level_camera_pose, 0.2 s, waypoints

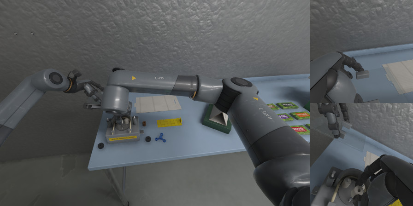R -153 415 393, -15 99 1, 7 0 100, 5, tips 16 32 123, 25 61 124, 6 45 63, -14 42 56. L -276 375 520, 57 82 8, 21 -6 -98, 51, tips 17 -2 124, 28 -94 125, 6 -45 64, -14 -43 56. Base. Head -14 39. Camera 1403, 0 63 78, 100 0 0
R462604348485599501507500600005t500500500i500500500m500500500r500500500 L431594380557582508521494402051t500500500i500500500m500500500r500500500 B500500500 E500500

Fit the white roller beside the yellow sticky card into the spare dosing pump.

R462605348485599501507500600000t503512497i499488496 L431593380557582508521494402036t502483500i498518501
